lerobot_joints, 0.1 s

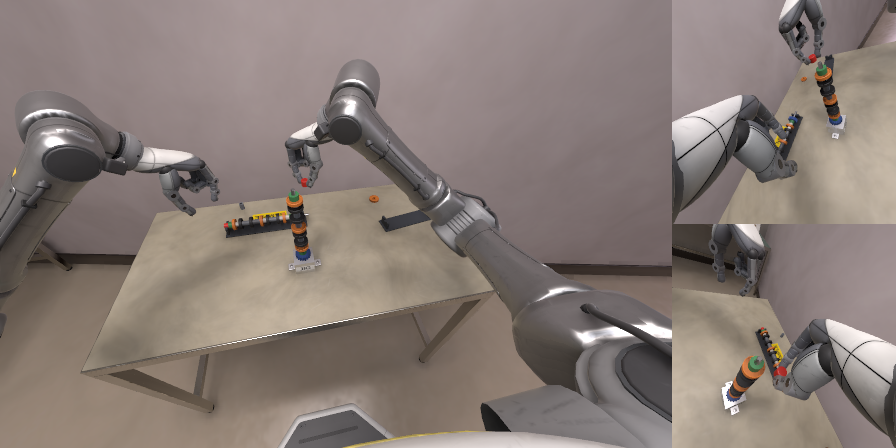R joints 57 28 -28 116 59 -98 29, 613 -29 1067, -6 6 -100, 72 70 0, 4, tips 16 36 133, 17 65 135, 7 48 68, -11 47 60. L joints 44 52 -17 125 76 -90 20, 586 202 1055, -6 -6 -100, -72 70 0, 24, tips 14 -23 134, 17 -79 135, 7 -47 80, -11 -43 71. Torso joints 703. Base. Camera 136 -14 1403, 68 -13 -72, -19 -98 0
{"right_j1.pos": 56.7, "right_j2.pos": 27.9, "right_j3.pos": -27.9, "right_j4.pos": 116.5, "right_j5.pos": 58.7, "right_j6.pos": -98.4, "right_j7.pos": 29.2, "right_grip.pos": 4, "right_thumb_x.pos": 16.3, "right_thumb_y.pos": 36.2, "right_thumb_z.pos": 133.4, "right_index_x.pos": 16.9, "right_index_y.pos": 64.5, "right_index_z.pos": 135.0, "right_middle_x.pos": 7.0, "right_middle_y.pos": 48.4, "right_middle_z.pos": 67.9, "right_ring_x.pos": -10.7, "right_ring_y.pos": 47.0, "right_ring_z.pos": 60.0, "left_j1.pos": 44.1, "left_j2.pos": 51.5, "left_j3.pos": -17.3, "left_j4.pos": 124.6, "left_j5.pos": 75.6, "left_j6.pos": -90.0, "left_j7.pos": 20.0, "left_grip.pos": 23, "left_thumb_x.pos": 14.0, "left_thumb_y.pos": -22.9, "left_thumb_z.pos": 134.1, "left_index_x.pos": 16.6, "left_index_y.pos": -78.9, "left_index_z.pos": 135.0, "left_middle_x.pos": 6.6, "left_middle_y.pos": -47.3, "left_middle_z.pos": 80.3, "left_ring_x.pos": -10.7, "left_ring_y.pos": -43.3, "left_ring_z.pos": 71.1, "t1.pos": 702.7, "forward.pos": 0.0, "left.pos": 0.0, "turn_left.pos": 0.0}

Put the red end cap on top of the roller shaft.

{"right_j1.pos": 58.5, "right_j2.pos": 27.2, "right_j3.pos": -27.4, "right_j4.pos": 116.7, "right_j5.pos": 60.2, "right_j6.pos": -99.3, "right_j7.pos": 30.0, "right_grip.pos": 0, "right_thumb_x.pos": 17.0, "right_thumb_y.pos": 50.5, "right_thumb_z.pos": 128.8, "right_index_x.pos": 19.6, "right_index_y.pos": 49.3, "right_index_z.pos": 129.4, "right_middle_x.pos": 6.9, "right_middle_y.pos": 47.9, "right_middle_z.pos": 68.2, "right_ring_x.pos": -10.7, "right_ring_y.pos": 46.3, "right_ring_z.pos": 60.3, "left_j1.pos": 44.0, "left_j2.pos": 51.5, "left_j3.pos": -17.2, "left_j4.pos": 124.6, "left_j5.pos": 75.6, "left_j6.pos": -90.0, "left_j7.pos": 20.0, "left_grip.pos": 23, "left_thumb_x.pos": 14.6, "left_thumb_y.pos": -23.2, "left_thumb_z.pos": 134.1, "left_index_x.pos": 16.5, "left_index_y.pos": -78.5, "left_index_z.pos": 135.0, "left_middle_x.pos": 6.2, "left_middle_y.pos": -46.5, "left_middle_z.pos": 79.8, "left_ring_x.pos": -10.7, "left_ring_y.pos": -43.7, "left_ring_z.pos": 70.4, "t1.pos": 702.6, "forward.pos": 0.1, "left.pos": 0.2, "turn_left.pos": 0.0}
